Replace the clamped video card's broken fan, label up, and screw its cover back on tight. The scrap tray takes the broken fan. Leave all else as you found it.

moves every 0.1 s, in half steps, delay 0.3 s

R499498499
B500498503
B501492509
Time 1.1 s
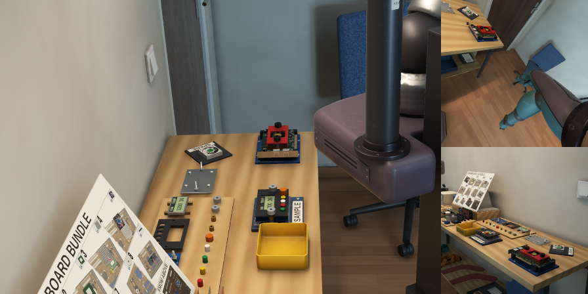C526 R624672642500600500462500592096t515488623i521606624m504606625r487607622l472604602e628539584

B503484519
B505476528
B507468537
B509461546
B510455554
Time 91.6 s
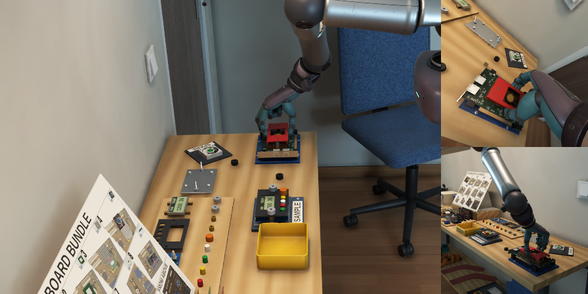C526 R522713712500600500400500510053t515513624i524581625m506581625r490540561l479540555e538606646

R454488402e515474411
R443494377500498500500r499501499l500501498e523472397
R437498361e531472390
R434504356e537476392
R434508358r500502499e539482400
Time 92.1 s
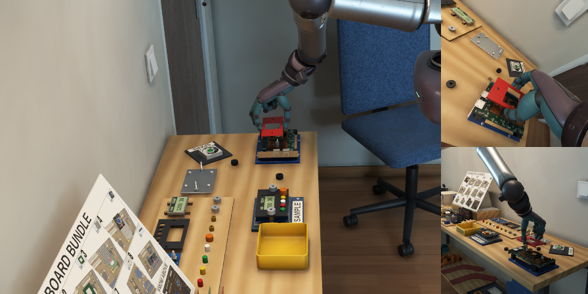C526 R516705701500600500400500510053t515513624i524581625m506581625r490541557l479540552e541598635

R444526375e530502419
R453544396e518524436
R468568428e502552457
R480582456e492570473
R491578477e489570487
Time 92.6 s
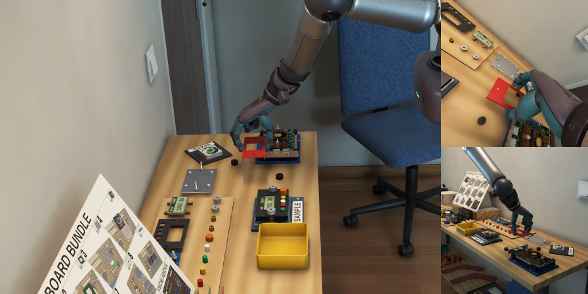C526 R503707673500600500400500509053t515513624i524581625m506581625r490543556l478541551e548594614

R498562491e488562497
R502542499e492542500
R502526500t501514498i499492499m500493499e496528499
R501514502500498500500t500505500i500497500m500497500
R501504502t500499500i500501500m500501500
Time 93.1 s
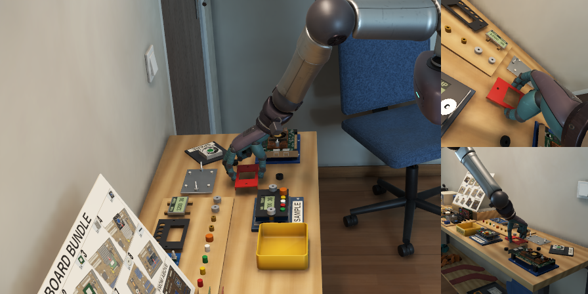C526 R498722662500600500400500509053t515513624i524581625m506581625r490543556l478541551e547606608

Rt500497500i500503500m500503500
Rt500496500i500505500m500505500
Rt500495500i500505500m500506500r500499502l501498502
Rt500497500i500503500m500503500r500498506l501498505
Rr500498504l500499504
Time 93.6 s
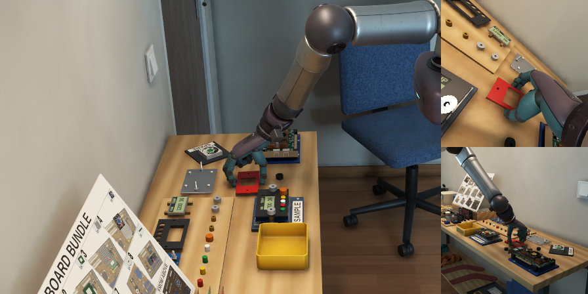C526 R498725662500600500400500508057t515511624i524582625m507583625r490543556l478541551e546609608

Rr500497504l500499503
R502494500r500498504l500500502
R502484500
R503466503l501500502
R503442505r500501502
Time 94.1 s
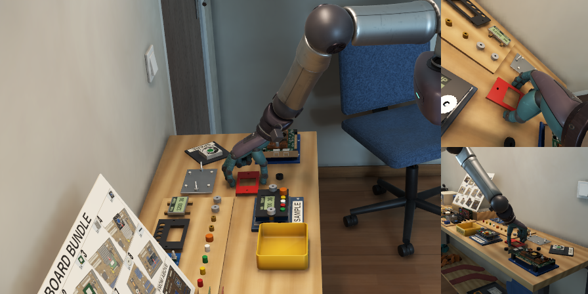C526 R498725663500600500400500508065t515507624i524587625m507587625r490540561l478539555e546609608

R509424514t500503500i500499500m500499500r500501502l500500503e513432505
R516414529t501508500i500496500m500497500r500501500l500500501e513426513
R527420550t500502500i500499500m500499500r500500501l500500501e506438526
R539438577t500507500i500496500m500496500r500500499l500500499e494458544
R549460603498502500500t500498500i499500500m500499500r500500501l500500501e481482563
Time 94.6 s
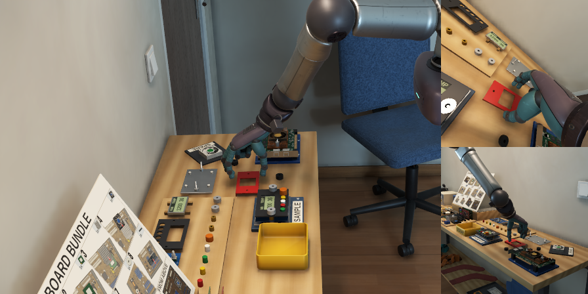C526 R498717663500600500400500508065t515507624i524587625m507587625r490540565l479539558e548602608

R560480624i499500500e470504581
R566492635t500496500i500501500e464518596
R571498641e464526605
R566500635e470528608
R561502622e476528597
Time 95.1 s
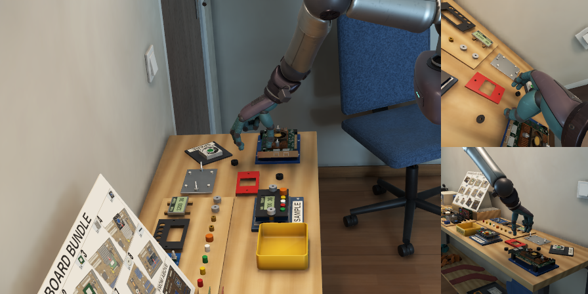C526 R506705679500600500400500509058t515511624i523584625m507584625r490540566l478539559e546594618

R550508599500502500500
R538522571
R524538545
R515552524
R506554510t500505500i500495500m500490500
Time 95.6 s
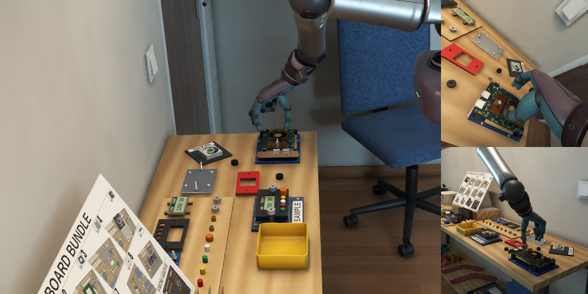C526 R519706706500600500400500509060t515510624i524584625m507584625r490540566l478539560e540599639

R503544503
R502530500t500505500i500495500m500495500
Rt500504500i500495500
R504508501t500504500i500495500
Rt500504500i500500499
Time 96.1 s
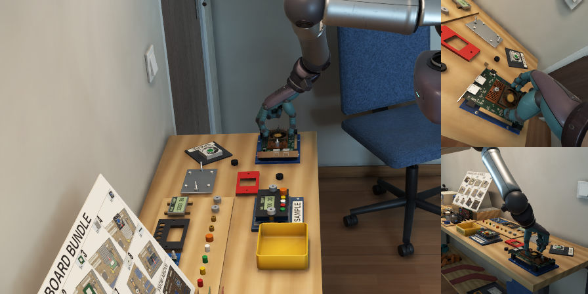C526 R522715712500600500400500510051t515513624i524580625m507577625r490540566l478539560e538607647

Rt500502500i500498500m500498500
Rt500508499i499495500m499495499r500500498l501500498
Rt501513498i499492499m499493498r500500497
R502492500t501513498i499492499m500493498l501500497
R504478501t501514498i499491499m500492499r500500497l501500497e502488492
R502452499r500500497e505470487
R502430492r500500497l500500498e509452473
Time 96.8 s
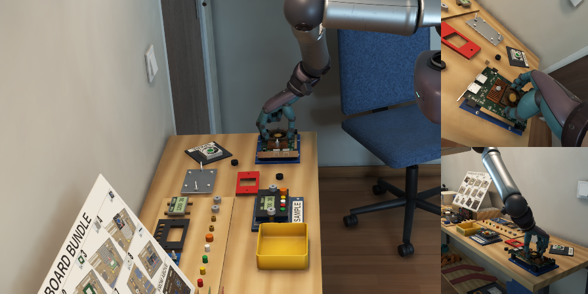C526 R521717712500600500400500510046t515517624i524578625m506578625r490540565l479539558e538609647

R500416475500496502500i500492499r500500497l500500498
R501416455500494500500
R500434424500490500500r500501497l500501498
R499456395500488500500e526448410
R498478366500484500500e530460394
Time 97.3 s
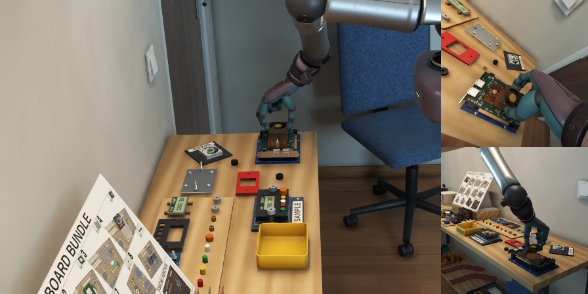C526 R522707711500600500400500509045t515517624i523577625m506577625r490540560l479539555e539602644

R496490349500480500500r499501498l500501499e536468385
R496496338500476500500e544468385
R496498337498472500500e552470389
R499498335498468500500r500502499l500501499e557472394
R499498335498464500500e561474402
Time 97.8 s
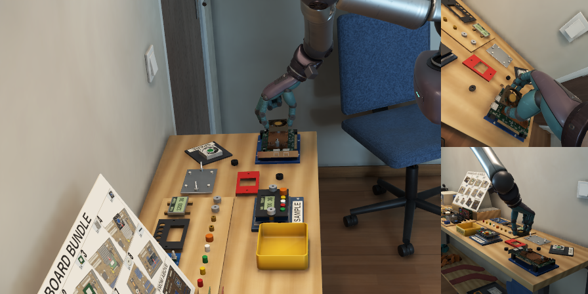C526 R521698688500600500400500500045t515517624i524577625m506577625r490541557l479540552e545591625

R499500335500460500500e565474409
R497500335500458500500e568476416
R499500335500458500500e570476422
R497498335498460500500e573478429
R497498335498464500500e573478435
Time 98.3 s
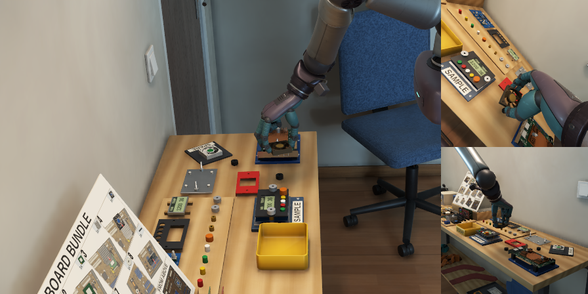C526 R520698654500600500403500477045t515517624i524577625m506577625r490543556l478542551e557585603

R497498335498468500500e573480444
R497498335500472502500e572480450
R498500339500476502500e569486455
R499508352500480502500e555498460
R499520368498484500500e540512462
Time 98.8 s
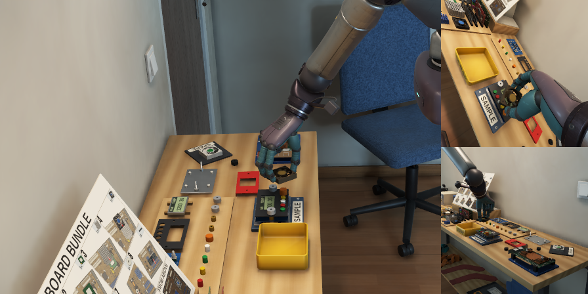C526 R518698619500600500413500451045t515517624i524577625m506577625r490543556l478542551e572580588

R500538397498488500500
R500552426500490500500
R500552457
R501542478
R502524492
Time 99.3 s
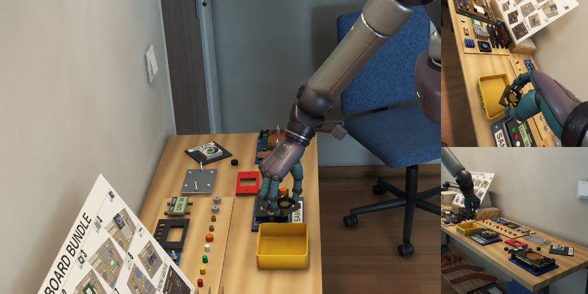C526 R518701588500600500421500439045t515517624i524577625m506577625r490543556l478542551e582580580

hold
hold
hold
R497508505
R490520508498498501500
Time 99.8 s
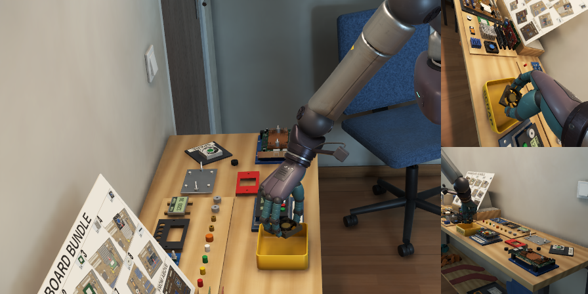C526 R518709582500600500423500437045t515517624i524577625m506577625r490543556l478542551e582587576

R490542508e482546491
R492558506e481562487
R499562504500500500500e485564486
R501554502e488554489
R503540503
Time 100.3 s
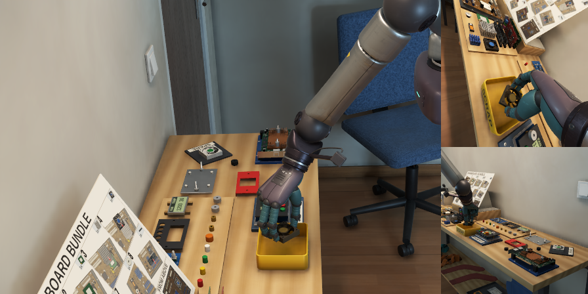C526 R516714583500600500423500436045t515517624i524577625m506577625r490543556l478542551e580591576

R503526503t500511498i499494499m500494498
Rt500504500i500498500m500498500
Rt500499500i500501500m500501500
Rt500497500i500504500m500504500
Rt500496500i500505500m500505500
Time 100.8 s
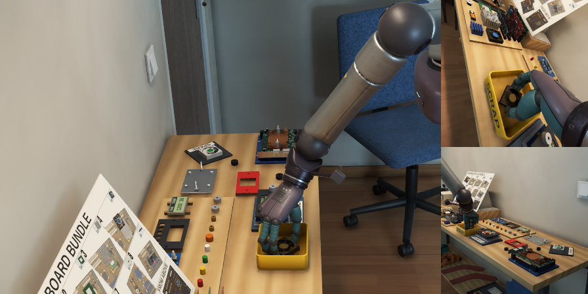C526 R516724584500600500423500436046t515516624i524577625m506577625r490543556l478542551e577601574

Ri500504500m500504500
Rr500499504l500499503
hold
Rr500498507l501498506
R502492500r500500504l500499503
